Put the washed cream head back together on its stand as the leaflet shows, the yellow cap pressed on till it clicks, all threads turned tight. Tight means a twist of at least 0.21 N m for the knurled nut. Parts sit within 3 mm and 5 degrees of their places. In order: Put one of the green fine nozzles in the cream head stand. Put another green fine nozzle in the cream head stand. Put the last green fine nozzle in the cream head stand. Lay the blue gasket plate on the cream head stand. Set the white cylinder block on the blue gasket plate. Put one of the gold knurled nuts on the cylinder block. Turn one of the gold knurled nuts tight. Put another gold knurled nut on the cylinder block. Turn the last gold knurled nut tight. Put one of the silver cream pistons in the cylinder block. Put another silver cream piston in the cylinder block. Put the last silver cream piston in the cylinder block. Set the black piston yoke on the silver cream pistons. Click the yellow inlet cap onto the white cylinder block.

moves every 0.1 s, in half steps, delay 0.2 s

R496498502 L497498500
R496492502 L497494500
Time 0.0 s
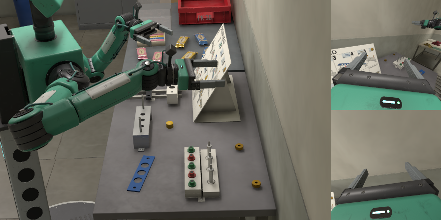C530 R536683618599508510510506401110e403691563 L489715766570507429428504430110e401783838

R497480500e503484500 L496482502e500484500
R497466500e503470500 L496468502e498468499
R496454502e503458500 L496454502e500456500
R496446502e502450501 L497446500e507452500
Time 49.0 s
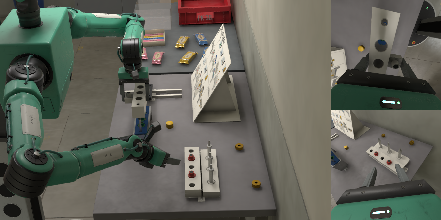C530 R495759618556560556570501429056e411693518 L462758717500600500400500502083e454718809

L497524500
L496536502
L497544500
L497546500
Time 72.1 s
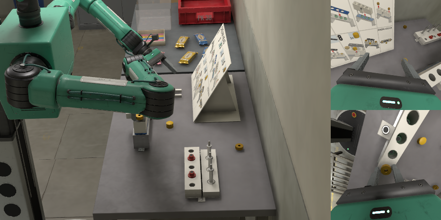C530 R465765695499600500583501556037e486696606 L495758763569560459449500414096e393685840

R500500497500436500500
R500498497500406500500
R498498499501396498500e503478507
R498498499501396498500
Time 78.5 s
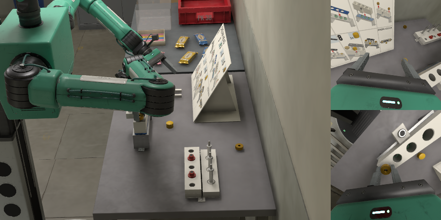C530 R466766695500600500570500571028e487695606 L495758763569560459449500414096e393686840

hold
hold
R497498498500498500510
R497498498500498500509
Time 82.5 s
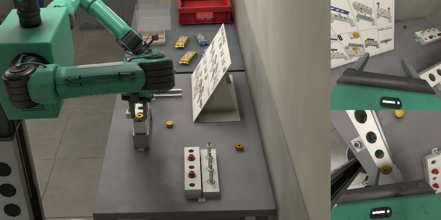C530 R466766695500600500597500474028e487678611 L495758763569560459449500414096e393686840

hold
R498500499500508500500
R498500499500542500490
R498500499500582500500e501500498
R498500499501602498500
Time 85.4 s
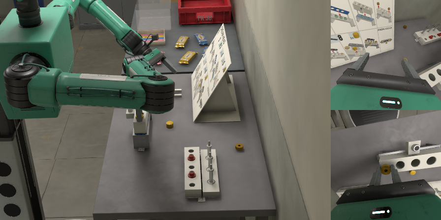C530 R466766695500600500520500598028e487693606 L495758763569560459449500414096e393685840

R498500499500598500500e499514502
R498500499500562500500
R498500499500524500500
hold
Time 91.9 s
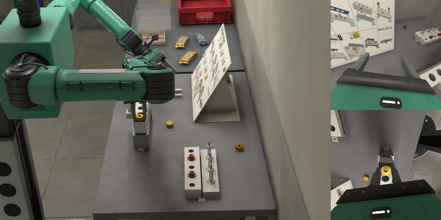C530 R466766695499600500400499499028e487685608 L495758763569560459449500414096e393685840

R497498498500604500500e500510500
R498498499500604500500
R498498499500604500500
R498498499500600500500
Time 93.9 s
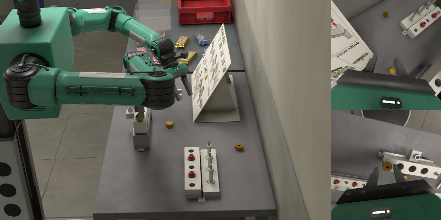C530 R467760692496600498458500591042e487686602 L513764723533585459422500437050e443717818

R526494437486430512500 L563526422522524514500
R528494437485428511500 L568528426522524511500
R531496436484428508500 L569530431523524509500
R532498435483428507500 L572530434524524508500
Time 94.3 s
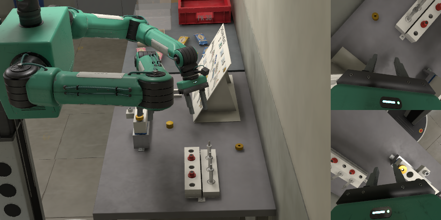C530 R473758679489598486419500559042e486683596 L526771706517593468412499452050e465719796

R532500435480430503500 L574530438524524508500
R533498437482430502500e496472492 L579532441523524506500
R534498439481428499500 L581534442524524505500
R536500440481430496500 L575538451525524503500
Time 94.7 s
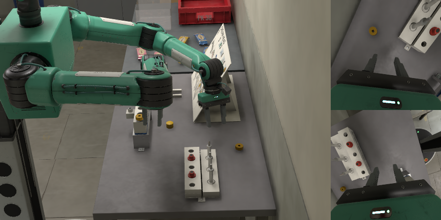C530 R480758665497595469400500510042e485678593 L543778692505598482405499469050e480717768

R537500438482430494500 L558536463522520501500
R538500441483430493500 L538532478516512499500
R537500445483430490500e485468462 L517520493507506497500
R536498450484430488500e482466457
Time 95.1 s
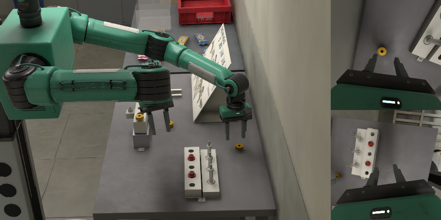C530 R489758652518590461409500459042e483673587 L557786682499600498401499485050e485715738

R538498451485430487500e476468448
R539500452489430485500e469472441
R539500449492430484500e459482424
R537500452493430483500e446516390
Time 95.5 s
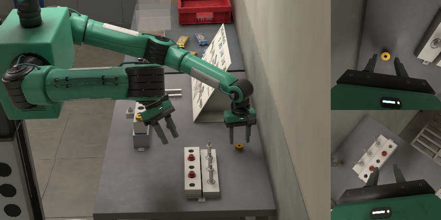C530 R498759641545583468442500419042e478665577 L559788682500600499401500486050e485715737

R536500454496430482500e424552362
R534500456498430482500e401568353
R533498457500430480500e382566359
R533498457502430480500e369560374
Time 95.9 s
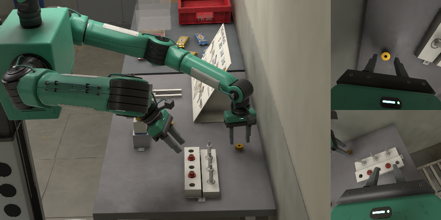C530 R506759631565576494490501401042e462673550 L559788682500600499401500486050e485715737

R530498458507430480500e370546399
R526498460507432483500e393522430 L498498503
R522496466506444485500
R516494477505460489500
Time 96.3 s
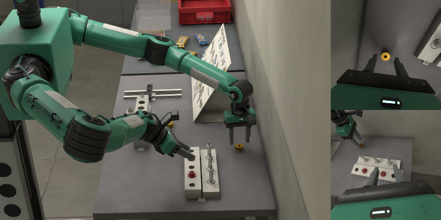C530 R513759621568566531540501408042e437682528 L559788682501600500401500486050e484715737

R507496490504478495500
R501496498
hold
hold
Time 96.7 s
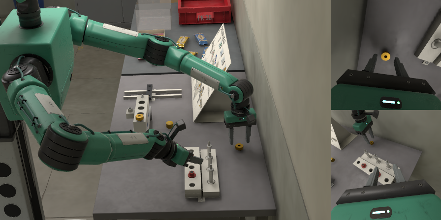C530 R516759617562561550562501422042e432679526 L559788682500600499401500486050e485715737

hold
hold
R499498504 L498498503
R498498506 L496496505
L495496506
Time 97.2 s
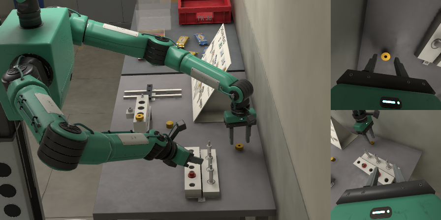C530 R516759617562561550562501421042e432679526 L559788682500600499401500486050e485715737

hold
L498498503
hold
L497504500
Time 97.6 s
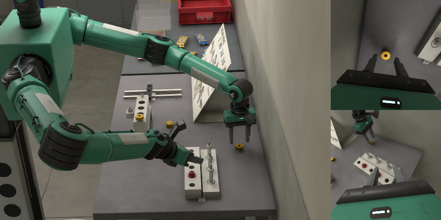C530 R516759617562561549562501421042e432680526 L559788683500600499401500486050e485715738

L497520500
L499532502
L498530503
L498520503
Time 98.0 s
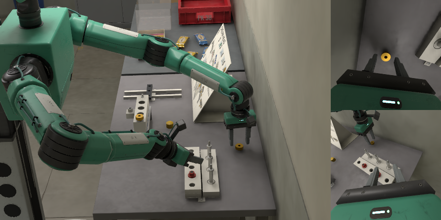C530 R516759617562561549562501421042e432680526 L559792682500600499401500486050e484717736

hold
hold
hold
L496498502500500500460
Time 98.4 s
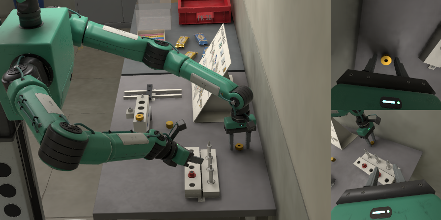C530 R516759617562561549562501421042e432680526 L559795682500600499401500486050e483718735

L496498502500500500460
L496498502500500500460
L498498503500500500490
L495492504500496500490
L487476508500484500490
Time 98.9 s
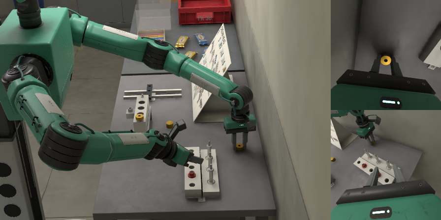C530 R516759617562561549562501421042e432680526 L559795682500600500401500486028e483718734

R498498503 L473462517500470500500
L451454534500452500500
L431454544500438500500
L421454552500430500500
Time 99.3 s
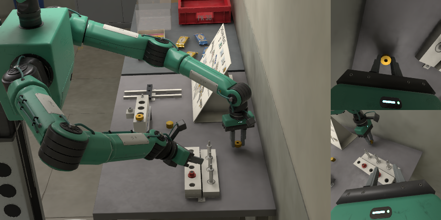C530 R516759617562561550562501421042e432680526 L555790684500600500404500471028e484717747

L418458552499428502500
L418462552499428502500
L418466552499426502500
L417466554499426502500
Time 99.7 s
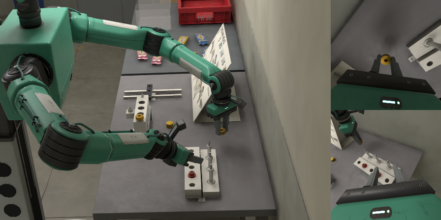C530 R515759617562561550562501421042e432680526 L539781695501600500430500428028e479717770

L417466554502426501500
L415468552502428501500
L415468552499426502500
L417468554499426502500
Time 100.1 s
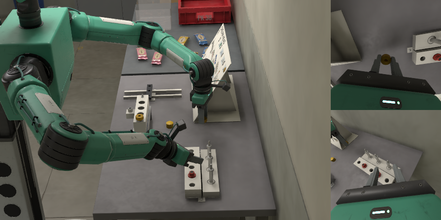C530 R515759617562561550562501421042e432680526 L522774705501600500477500403028e471718787

L417470554500428503500
L415470552502428501500
L414472554502426501500
L414470554500426500500
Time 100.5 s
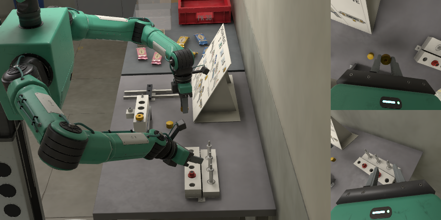C530 R516759617562561550562501421042e432680526 L504768716501600500530500404028e461718801

L414472554499428502500
L417474554499428502500
L417478554502428501500
L415482552502428501500
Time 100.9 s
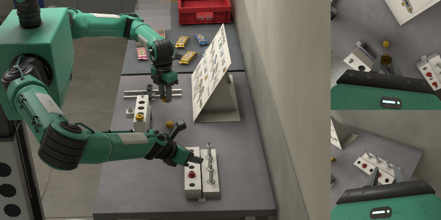C530 R515759617562561550562501421042e432680526 L486762727501600500574499433028e449717814

L423490548500434500500
L440500538499448502500
L462508522499466502500
L483506510502482501500
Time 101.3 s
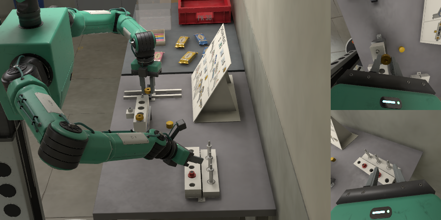C530 R515759618562561550562501421042e432680526 L470759738501600500597499476028e435715824

hold
L498498499500500500500
hold
L497498500
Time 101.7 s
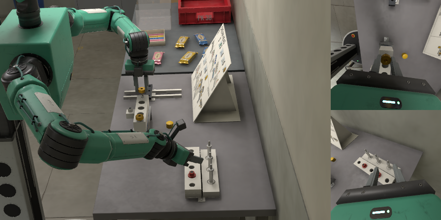C530 R516759617562561549562501421042e432680526 L467760740500600501599500488028e433715825

L499500502
L500504500
L498508499
L497512498
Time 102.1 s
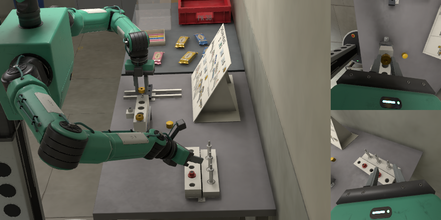C530 R515759618562561549562501421042e432680526 L467761740500600500599500488028e433715825

L497512500
L497512500
L497512500
hold
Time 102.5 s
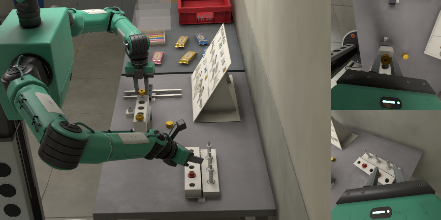C530 R516759617562561549562501421042e432680526 L467763739500600500599500487028e432716825

L497502500500516500500
L497502500500558500500
L497502500500592500500e505484504
L497502500500608500500
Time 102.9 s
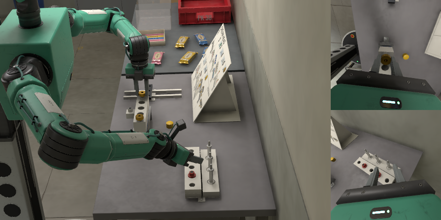C530 R515759617562561549562501421042e432680526 L467764739501600500598499478028e432716825

L497502500500610500500
L498502503500610500500
L498500503500610500500
L498500503500610500500
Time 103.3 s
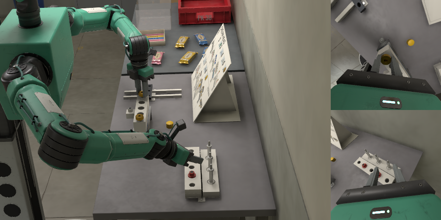C530 R515759618562561549562501421042e432680526 L467764739501600500555499416028e433712826

L499500502500610500500
L499500502500608500500e507486500
L499500502500608500500
L499500502500610500500
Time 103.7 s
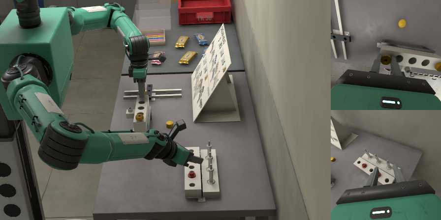C530 R515759617562561549562501421042e432680526 L467764739501600500478500402028e433710826

L499500502500608500500
L499500502500608500500
L499500502500608500500e506488499
L499500502500610500500
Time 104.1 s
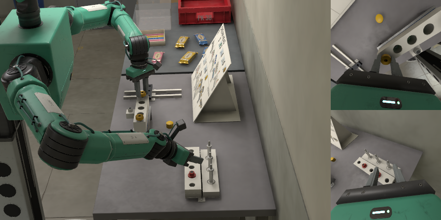C530 R515759617562561549562501421042e432680526 L467764739501600499415500447028e434708827

L499500502500608500500
L499500502500608500500
L499500502500608500500
L499500502500610500500e508486499
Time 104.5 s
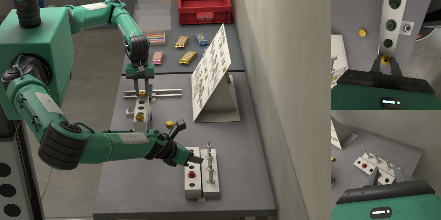C530 R515759617562561549562501421042e432680526 L467765739500600499403501524028e435706827

L499500502500608500500
L499500502500608500500
L499500502501608498500
L499500502500610500500
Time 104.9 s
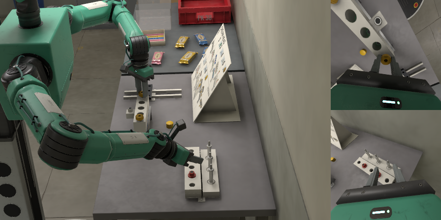C530 R515759617562561549562501421042e432680526 L467765739500600499449501586028e436704827

L499500502500608500500
L499500502500610500500e507488497
L499500502500608500500
L497500500500608500500
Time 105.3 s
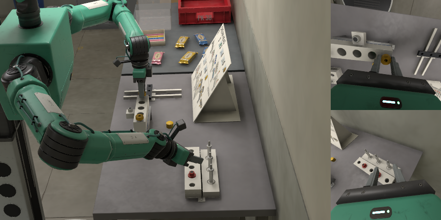C530 R515759617562561549562501421042e432680526 L467765739500600500527500596028e436702827

L497500500500592500500
L497500500500552500500
L499500502500518500500
hold
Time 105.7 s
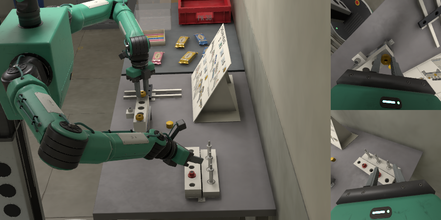C530 R516759617562561549562501421042e432680526 L467765739500600500582500557028e437701827

hold
L499500502500500500510
hold
L497500500
